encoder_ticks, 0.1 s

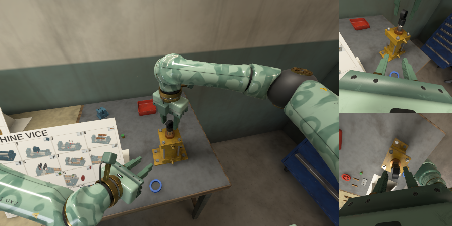R joints 88 26 -86 93 121 -111 -28, 480 -99 226, 0 1 -100, -76 -65 -1, 42. L joints 88 32 -129 136 4 -72 -57, 366 15 174, 62 -62 -49, -70 -71 0, 36. Torso joints 399. Base. Head -13 44. Camera 127 -18 621, 71 -16 -69, -22 -98 0
3052,2346,1069,3108,3422,785,1734,42,3045,2408,576,3592,2098,1225,1401,36,399,0,0,2048,1904,2543

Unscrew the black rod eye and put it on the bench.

3084,2347,1026,3108,3426,827,1965,8,3045,2408,576,3592,2098,1225,1400,36,399,0,0,2048,1904,2543
